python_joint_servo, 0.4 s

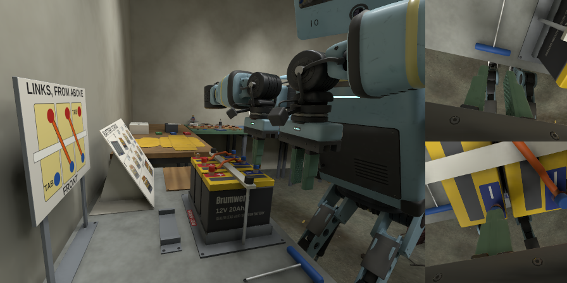R joints 114 28 -84 122 89 -95 103, 384 -76 197, 1 1 -100, -16 -99 -1, 0. L joints 131 32 -101 116 101 -82 73, 415 105 208, -5 0 -100, -16 -99 1, 22. Torso joints 391. Base. Camera 751 364 352, -44 -88 -19, -90 44 5
right.servo_j([1.989, 0.496, -1.469, 2.133, 1.547, -1.655, 1.795])
right.gripper.move(0.000)
left.servo_j([2.283, 0.562, -1.762, 2.033, 1.760, -1.427, 1.273])
left.gripper.move(0.022)
torso.move(0.391)
base.move(0.000, 0.000, 0.000)

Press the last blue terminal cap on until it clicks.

right.servo_j([2.016, 0.524, -1.466, 2.150, 1.585, -1.656, 1.787])
left.servo_j([2.286, 0.561, -1.761, 2.034, 1.761, -1.428, 1.276])
